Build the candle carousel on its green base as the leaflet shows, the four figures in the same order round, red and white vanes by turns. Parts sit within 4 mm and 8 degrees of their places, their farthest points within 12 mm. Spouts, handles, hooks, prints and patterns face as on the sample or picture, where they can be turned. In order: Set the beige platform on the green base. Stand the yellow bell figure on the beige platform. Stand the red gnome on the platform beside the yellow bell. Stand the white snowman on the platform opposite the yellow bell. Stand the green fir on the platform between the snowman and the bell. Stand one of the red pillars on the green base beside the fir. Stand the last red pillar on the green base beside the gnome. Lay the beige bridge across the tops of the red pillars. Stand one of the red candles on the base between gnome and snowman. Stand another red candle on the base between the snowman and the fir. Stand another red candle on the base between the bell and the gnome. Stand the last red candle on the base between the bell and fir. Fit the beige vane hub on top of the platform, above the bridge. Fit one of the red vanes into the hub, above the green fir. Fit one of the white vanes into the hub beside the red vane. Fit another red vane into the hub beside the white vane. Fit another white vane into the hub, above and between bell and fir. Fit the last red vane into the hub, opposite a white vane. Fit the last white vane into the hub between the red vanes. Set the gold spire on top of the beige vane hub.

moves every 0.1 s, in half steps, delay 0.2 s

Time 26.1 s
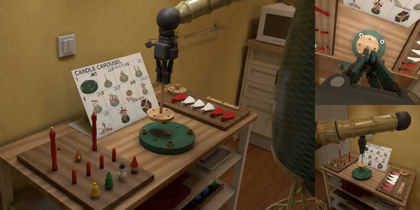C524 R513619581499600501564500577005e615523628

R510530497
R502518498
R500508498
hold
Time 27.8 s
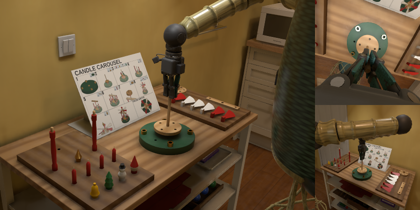C524 R518633581499600501564500577005e618529629

hold
R500504500
R500512500
R500516498
R500512498
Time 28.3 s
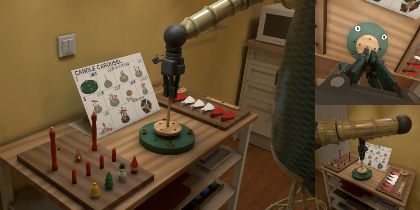C524 R518634581499600501564500577005e618529629

R500506498
hold
hold
hold
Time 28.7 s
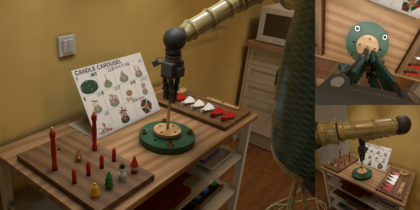C524 R518636581500600501564500577005e617529629

R500504500500500500520
hold
hold
hold
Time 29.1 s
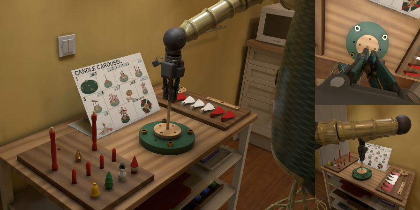C524 R518636581500600501564500577015e617529629

hold
hold
R500482498500500500514
R500462498
R500432498
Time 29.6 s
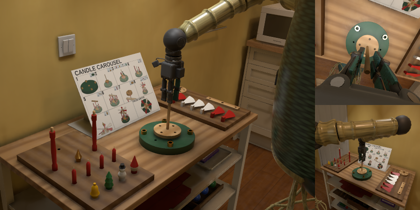C524 R518636581500600501564500577026e616530629

R497414492e522478500
R480430462502500502500
R461464430504500504500
R447496411504500504500
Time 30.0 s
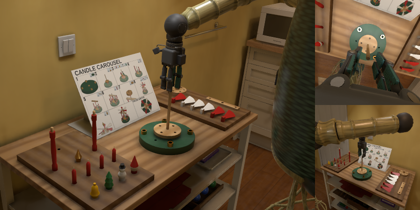C524 R518621579499600501564500576040e620526629

R444516407504500504500
R448526407505500506500e393500477
R450532409503500506500e395510473
R453536410503500506500e394512467
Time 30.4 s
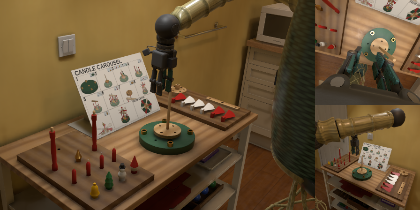C524 R506621561496600505564499576040e602521625

R449536411503500506500e393512461
R448536409503498506500e393514453
R450536409503498506500e394518447
R451536411505500506500e400522448
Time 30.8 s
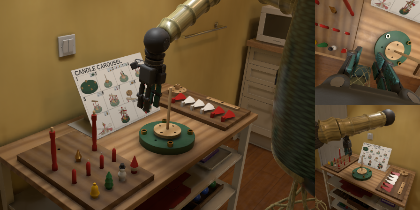C524 R495629541492599507564499576040e578523618

R451536411505500506500e402526442
R451538413503500506500e407528437
R451536411503500506500e413528435
R451534411503500506500e416530430
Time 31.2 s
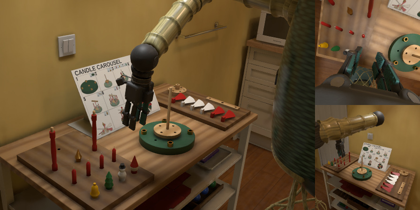C524 R484637521489599511564499577040e555527605

R449536411505500506500e420532428
R449536413505500506500
R451538413503500506500
R451538415503500508500e436536420
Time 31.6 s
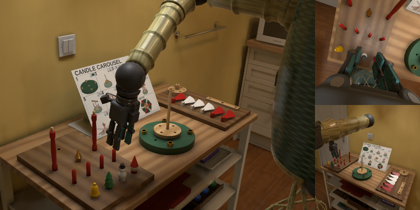C524 R473645502485598514564499577040e536534590

R453540416505500508500e439540420
R460542428
R470542445502500504500
R481530470
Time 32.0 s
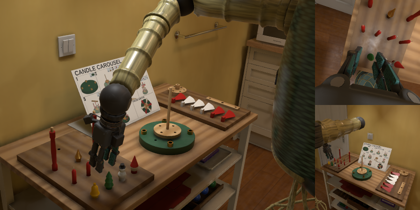C524 R462654483482597517564499576040e521541571

R493524487
R498512498
hold
hold
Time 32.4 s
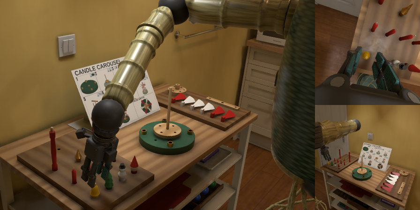C524 R459661477480597517565499576040e515547562

hold
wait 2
R502500502
hold
hold
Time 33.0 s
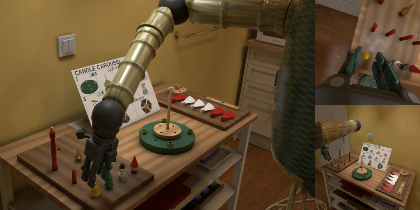C524 R459661477480596517564500576040e515547562

hold
R498512500
R498526500500498502500
R500538500e499532494
R500542500
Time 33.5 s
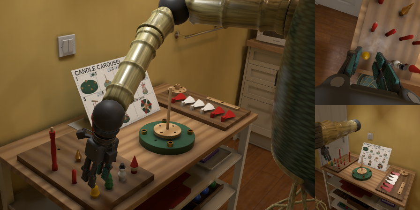C524 R459662478480596517564500576040e515548562

R500536500
R500522500
hold
R502502498
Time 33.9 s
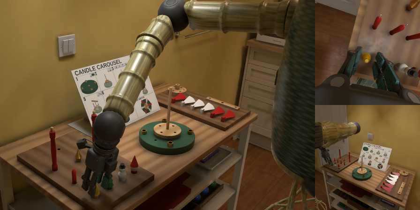C524 R459670478479596517564500577040e515554561

hold
R500500500
R500500500500500500460
hold
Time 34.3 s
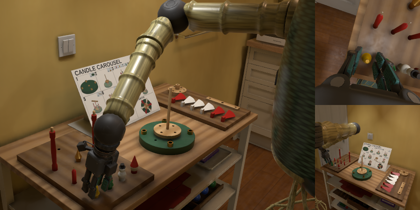C524 R459671478479596517564500577040e515554561

hold
hold
hold
hold
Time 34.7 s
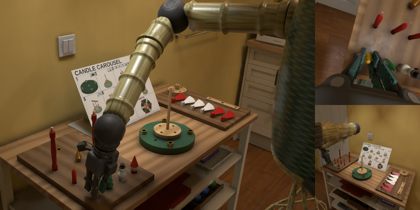C524 R459671478479596517564500577019e515554561

R500486500
R500468500
R502440504
R509418507e511448525
R522410522e520440540
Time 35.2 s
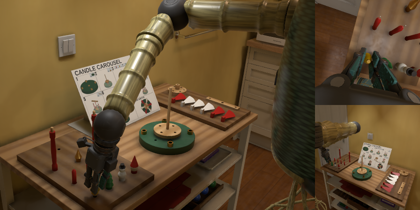C524 R459667478479596517564500577019e515552561

R540418538
R558436552
R569456563e549460567
R576480571e556480571
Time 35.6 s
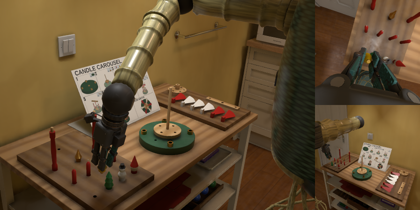C524 R465648484478596517564501577019e520539570

R576496575e559490570
R576506577e563494570
R576508579e567492567
R574510579e573496569
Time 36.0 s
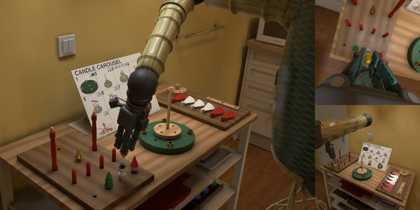C524 R482644499479596517564501577019e532533586

R571510581e577498564
R565510584502500500500e583498566
R561508586e589498563
R557510589e592496559
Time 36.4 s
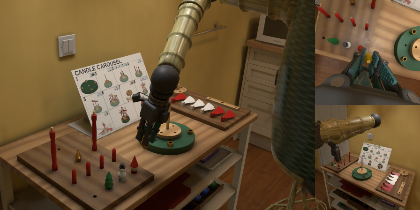C524 R498646517478596517564501577019e548532601

R554510591e598494556
R550510593e602492552
R546508594e605492547
R542510596e609498543
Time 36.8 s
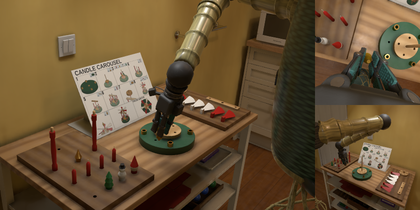C524 R510649537478596517564501577019e569531615

R542510596e608496537
R542514596e608500531
R538516593e599500524
R532522577e582508518
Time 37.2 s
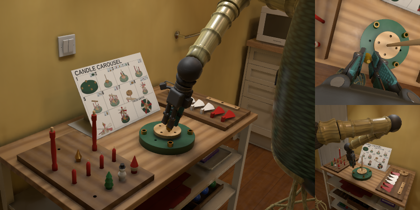C524 R520651558479596517563501577019e594530624

R524524558
R513526533
R503522510
R500514498
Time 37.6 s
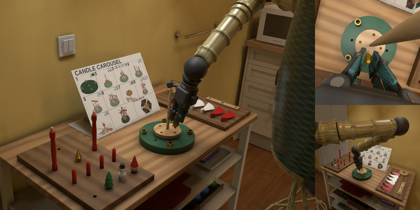C524 R526656574479596517564500577019e612532628

R500506498
R500502498
hold
R500500500
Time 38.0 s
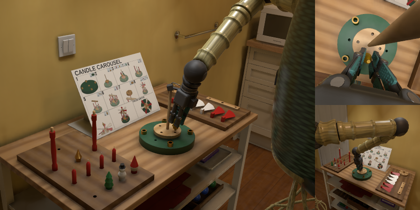C524 R527659574479596518564500577019e611533628

R498500498
hold
hold
hold
R498502498504500498500
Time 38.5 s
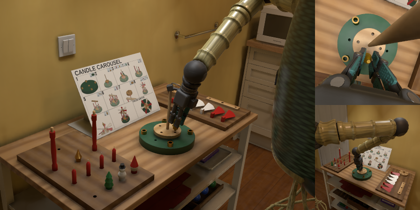C524 R526659574479596518564500577019e611533628

R498506496505500493500
R498506496506500495500
R500506498
R502508498500500500500
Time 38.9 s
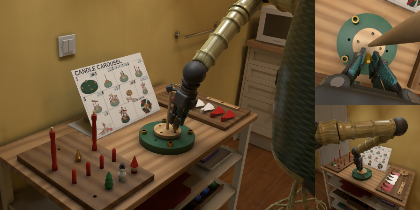C524 R526660574481596519564497577019e608533628

R500508500
R498508500
R500506498
hold
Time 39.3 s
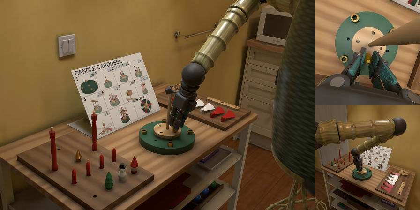C524 R526662574481596520564496577019e606533627

R500504498
R500504500
hold
hold
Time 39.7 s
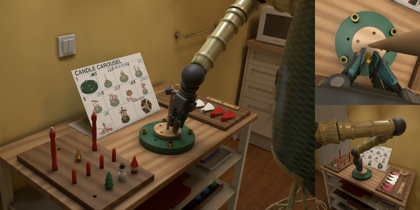C524 R526662573481596520564496577019e605534627

R502510500502500504500
R504518498505500506500
R502522498504500504500
R500520500
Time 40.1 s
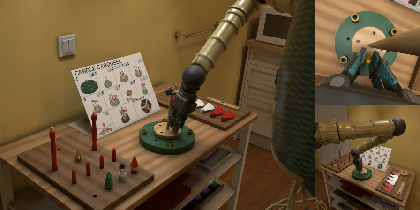C524 R526663573480596521564496577019e605534627

R500516502
hold
R498508504496500496500e502504500
R494498505493500493500e502494500
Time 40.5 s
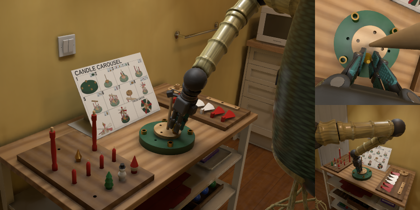C524 R527664573479595523564496577019e604536627

R496498504
hold
hold
R500500500500500500511
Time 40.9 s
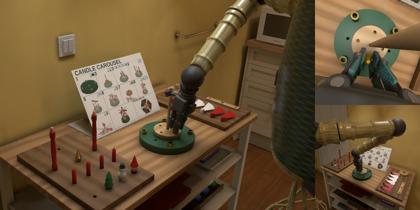C524 R526664573482596520563496577019e605535627

hold
hold
hold
hold
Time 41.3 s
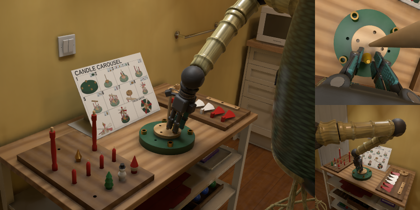C524 R526664574482596520563496577030e605535627

hold
hold
hold
R498500498
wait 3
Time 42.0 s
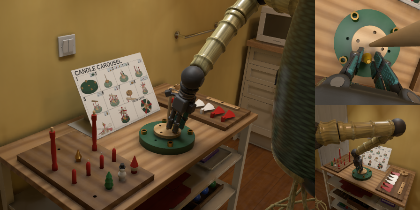C524 R526664573482596520563496577030e605535627

R502484498
R502468496500502500500
R498454484500512500500
R491448471500524500500
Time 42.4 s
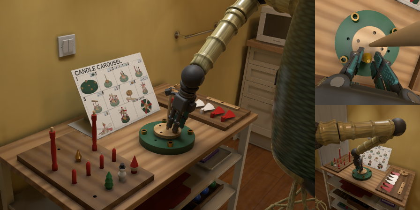C524 R526662573482596520564496577030e605534627

R475456456500532500500e457494490
R468472445500534500500
R464484439500536500500
R459488438500536500500
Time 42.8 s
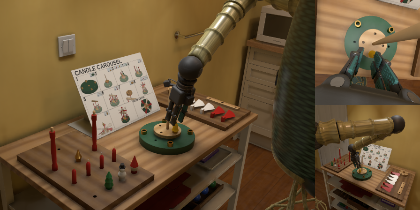C524 R523652566485596523577497564030e602531626

R459492438498536500500e415514471
R459496438498536500500e421520470
R459498438498534502500
R457500438500534502500
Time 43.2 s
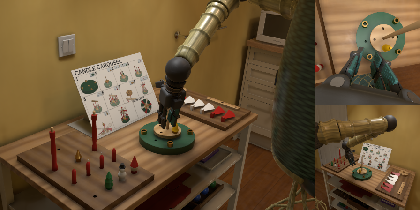C524 R513650551493596525593497537030e579533619

R457500438500536502500
R459502436500536502500e430520463
R459502438498534502500e436526460
R460502440498534500500e437526458
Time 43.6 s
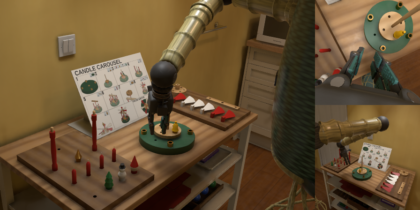C524 R505650539498596527599499514030e565535613

R460504440500536502500
R460504440500536502500
R460508440500534502500
R462510442500534502500
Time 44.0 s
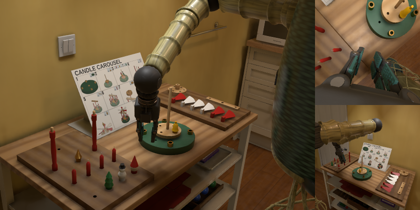C524 R496651526504596526599500487030e551540604

R467514449500530502500e460528464
R474516460500524502500e471530471
R488518477500514500500
R495514492500506502500
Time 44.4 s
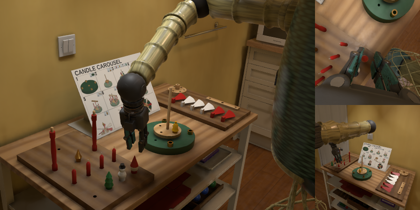C524 R488653514509596525593501463030e539546594

R500510498498502502500
hold
R498500500500500500500
hold
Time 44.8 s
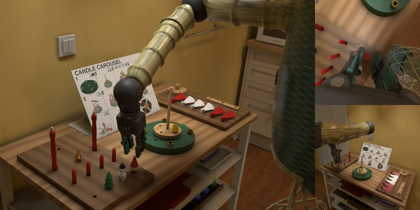C524 R487656512510597524591501459030e537549591

R500502500500500500514
R502510500
R504524500
R502544498
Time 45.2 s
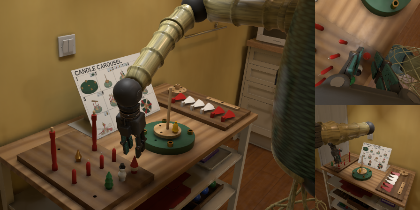C524 R486657512510597524591501459042e537549591

R500558498500500498500
R500556498
R500544500
R502528500
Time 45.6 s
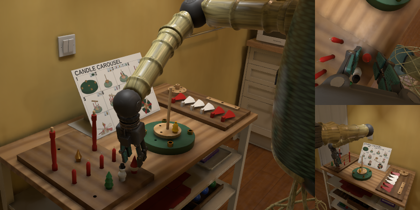C524 R487667512511596524591500458044e536554589

R502518500
R500508500e502512500
hold
hold
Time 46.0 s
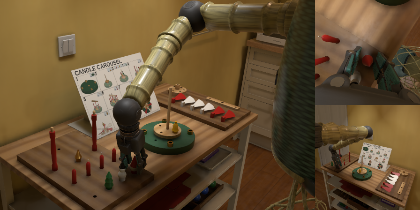C524 R487673512511596524591500458044e535558588

hold
R500500498500500500460
R500500498500500500460
R500500500500500500460
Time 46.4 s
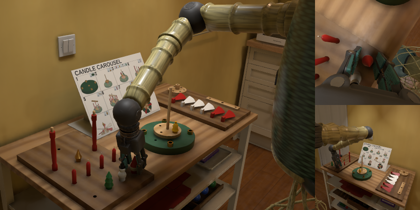C524 R487673512511597524591500459044e535559588

R500500500500500500472
hold
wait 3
R500484500
R502468504
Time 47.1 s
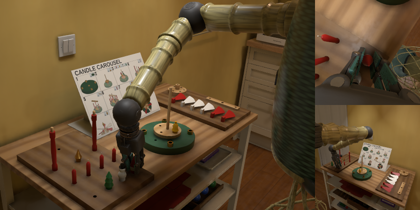C524 R487673512511596524591500458025e535559588

R511454525500504500500
R521450552500508500500
R530458579500512500500e563470562
R538470595500512500500
